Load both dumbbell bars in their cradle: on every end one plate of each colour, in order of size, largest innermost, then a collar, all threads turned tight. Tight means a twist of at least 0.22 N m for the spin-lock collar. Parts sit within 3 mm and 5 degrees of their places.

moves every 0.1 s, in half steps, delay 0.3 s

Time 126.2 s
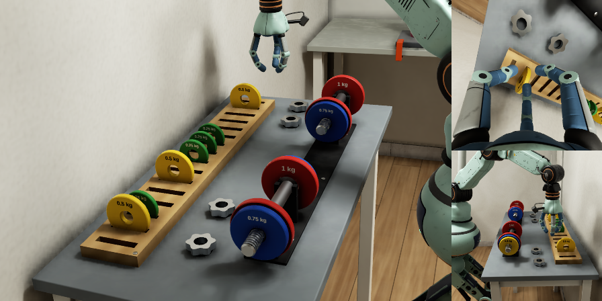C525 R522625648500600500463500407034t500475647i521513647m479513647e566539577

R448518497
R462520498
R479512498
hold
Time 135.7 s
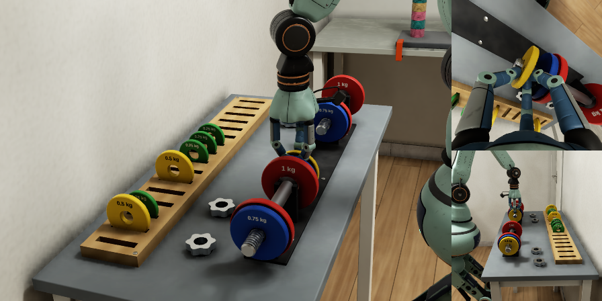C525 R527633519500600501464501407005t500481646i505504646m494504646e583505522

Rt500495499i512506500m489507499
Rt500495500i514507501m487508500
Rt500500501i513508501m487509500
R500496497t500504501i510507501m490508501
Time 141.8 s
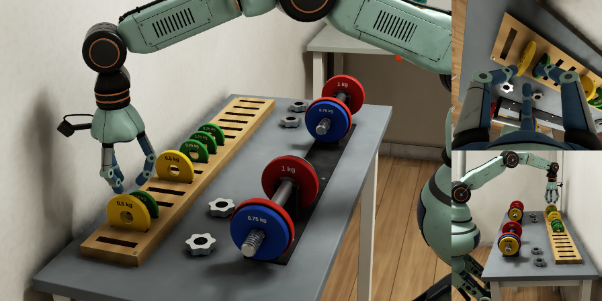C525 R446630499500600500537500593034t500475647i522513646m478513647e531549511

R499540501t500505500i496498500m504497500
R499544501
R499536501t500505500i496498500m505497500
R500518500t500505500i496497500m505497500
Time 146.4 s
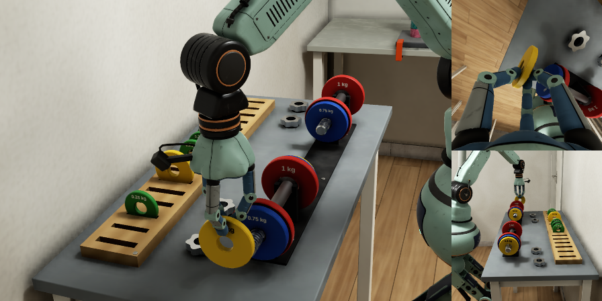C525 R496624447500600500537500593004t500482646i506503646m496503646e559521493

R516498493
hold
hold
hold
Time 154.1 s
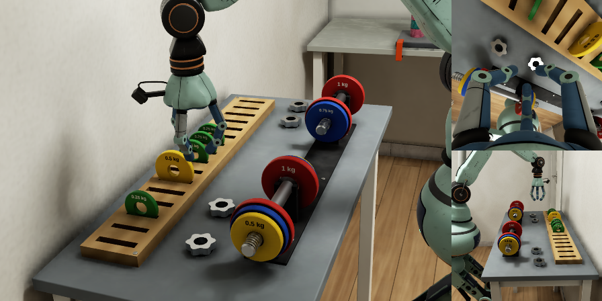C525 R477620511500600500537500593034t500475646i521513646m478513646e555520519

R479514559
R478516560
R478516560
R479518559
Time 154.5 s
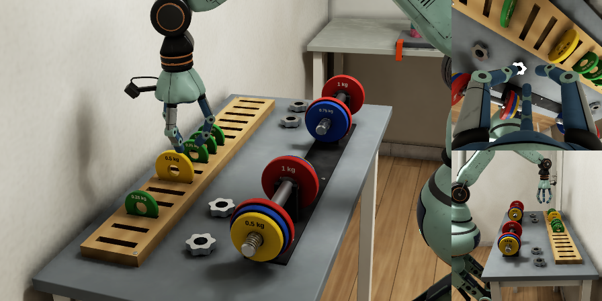C525 R472623526500600500537500593034t500475646i521513646m478513646e551524524

R480520558
R482520551
R485522539
R491514522
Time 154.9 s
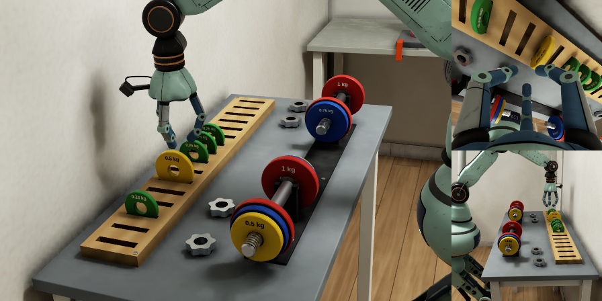C525 R467626539500600500537500593034t500475646i521513646m478513646e546529529

hold
hold
hold
R500520500
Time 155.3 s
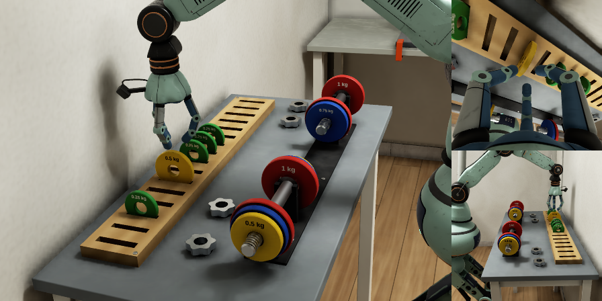C525 R465630546500600500537500593034t500475646i521513646m478513646e543533532

R500538500t500504500i497498500m504498500
R499544499
R499540499t500504500i497498500m504498500
R500524500t500504500i497498500m504498500
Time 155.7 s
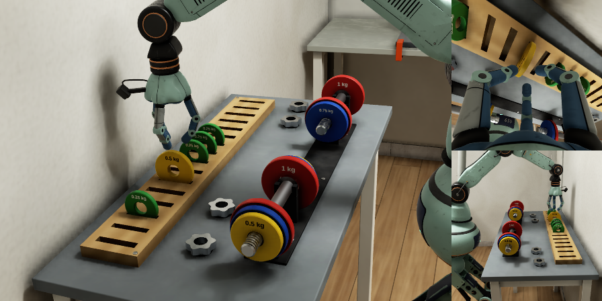C525 R465633546500600500537500593034t500475646i521513646m478513646e542534532

Rt500504500i497498500m504498500
R500500500t500501500i497498500m504497500
Rt500498500i496498500m504497500
Rm504497500
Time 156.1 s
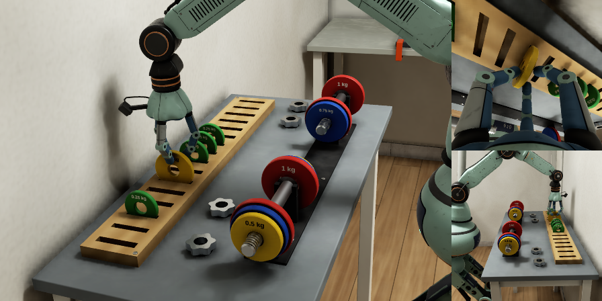C525 R465639546500600500537500593024t500480646i518510646m483510647e541536532

Ri496498500m504498500
Ri496498500m504498500
Ri496498500m505498500
Ri496498500m505497500
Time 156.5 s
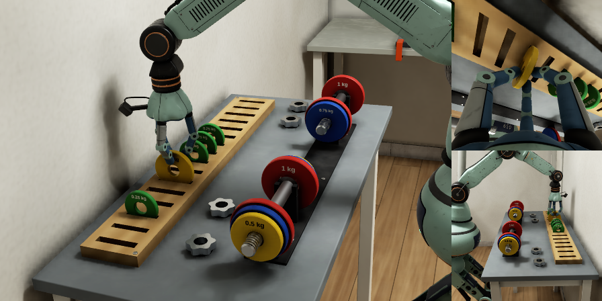C525 R465640546500600500537500593018t500479646i514508646m488507647e541536532

Ri496497500m500499499
Ri496497500
Ri496497500
Rm500499500
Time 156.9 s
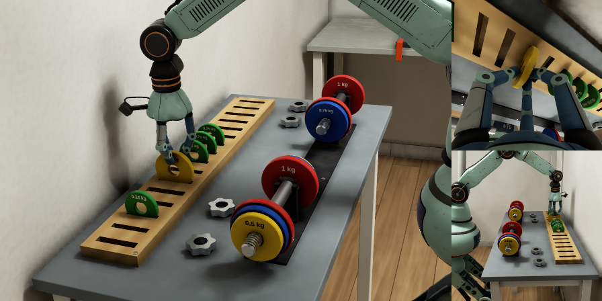C525 R465639546500600500537500593012t500479646i509506647m492505647e541536532

Rt500511496i487492491m513492492
Rt500522489i476485479m526485481
Rt500528483i469481468m532482470
R500494500i470482470m531483472
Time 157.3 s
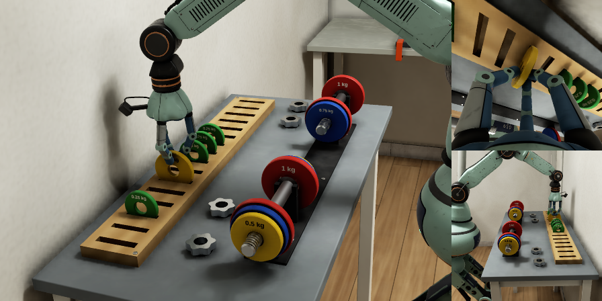C525 R465639546500600500537500593010t500478646i506504647m491505646e541536532

R500470500t500527484i469482470
R504444502
R525444503
R547456505
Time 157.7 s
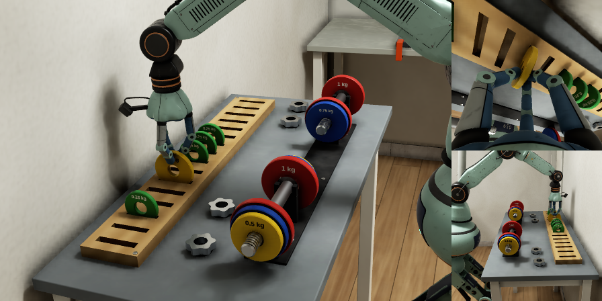C525 R465639546500600500537500593004t500481645i504503645m495503644e541535532

R559470507
R562480507
R566486506
R565488507
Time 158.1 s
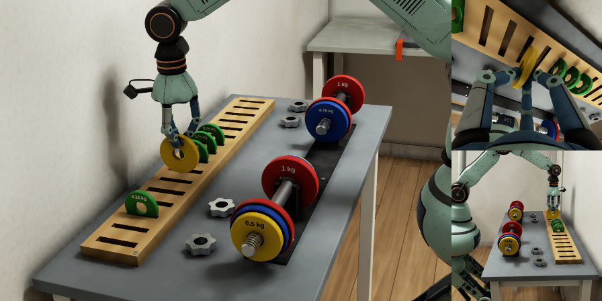C525 R471629547500600500537500593004t500481645i504503645m495503644e550526532

R569488509
R572490509
R575490509
R576490510
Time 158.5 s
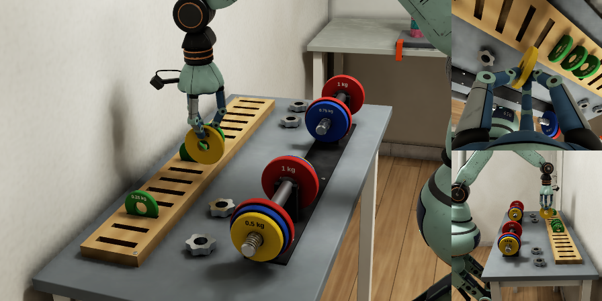C525 R485626548500600500537500593004t500481645i504503645m495503645e560518532

R575492509
R572494509
R566494508
R568494510
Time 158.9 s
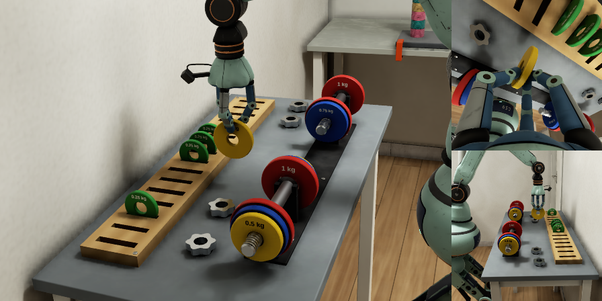C525 R502625550500600500537500593004t500481645i504503645m495503645e572510531

R571494510
R573494510
R573496510
R573496510
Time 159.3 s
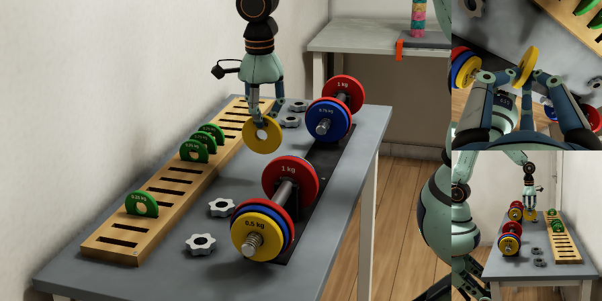C525 R517624553500600500537500593004t500481645i504503645m495503645e582506529

R571496510
R566498511
R563500511
R559500513
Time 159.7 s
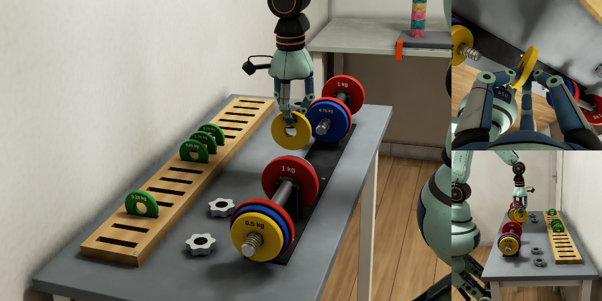C525 R533624555500600500537500593004t500481645i504503645m495503645e592502526

R553502515
R544504516
R525502509
R507498502500500500500
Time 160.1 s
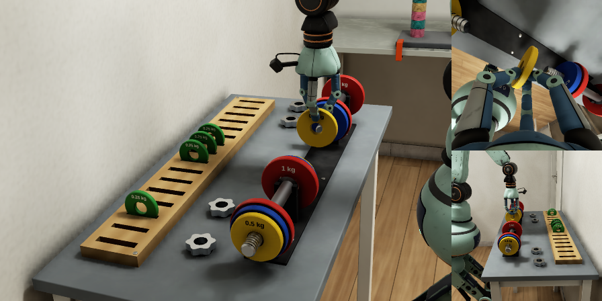C525 R546624558500600500537500593004t500481645i504503645m495503645e599501523

hold
hold
R490514518
R479530536
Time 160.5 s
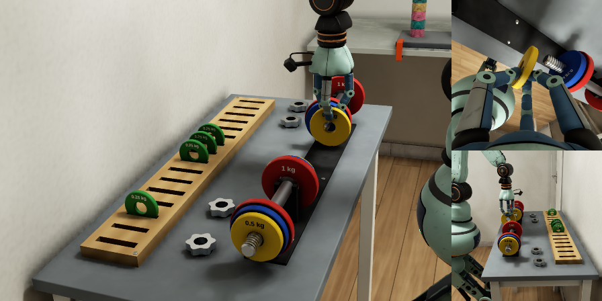C525 R551625559500600500537500593004t500481645i504503645m495503645e600501522

R476532545497500500500
R484526541
R495512532
R505502523
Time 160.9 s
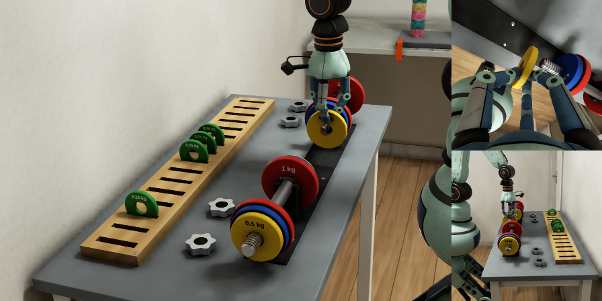C525 R548630564500600500537500593004t500481645i504503645m495503645e592503529

R508496520
R508496520
R512496527
R513498531
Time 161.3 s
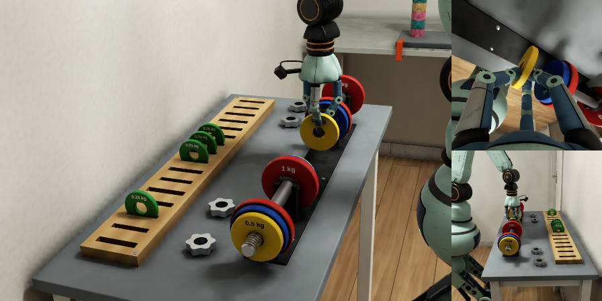C525 R547633571500600499537501593004t500481645i504503645m495503645e588504532

R509498521501500501500
hold
hold
R500496503m530483472
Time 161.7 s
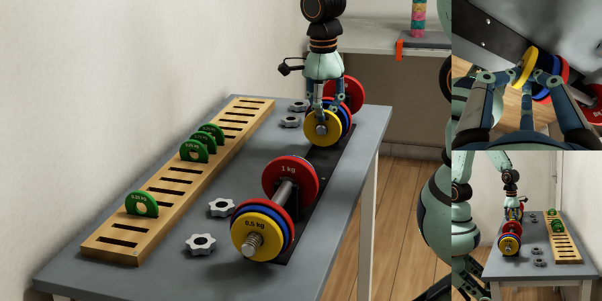C525 R550633577500600499537501593004t500481645i504503645m495503644e588505534

R500500503t500521489i475486479m524486480
Rt500507497i491495494m509495495
Rt500499500i501500500m499500500
Rt500498500i503502500m498502500
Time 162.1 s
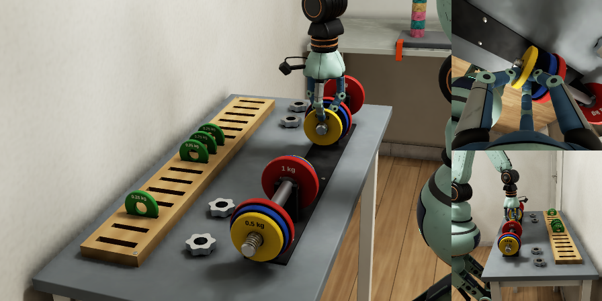C525 R550633577500600500537500593004t500481645i504503645m495503644e588505534

Rt500497500i503503500m497503500
Rt500499499
Rm498503500
Rm498503500
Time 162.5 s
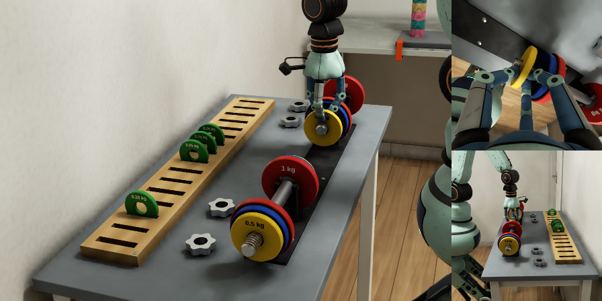C525 R550633577500600500537500593009t500477646i507503646m493503645e588505534

R501496501m498504501
R501474501i502503500m497504501
R499456496t500494500i511509501m488510502
R489462471t500479500i525516500m475516501
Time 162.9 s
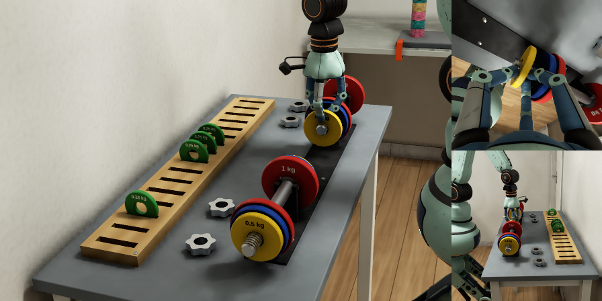C525 R550632577500600500537500593012t500476646i508503645m491503644e588504534

R479482446t500481501i522512501m479512502
R474504436t500492501m487507501
R479524443t500503500
R488550467499500499500
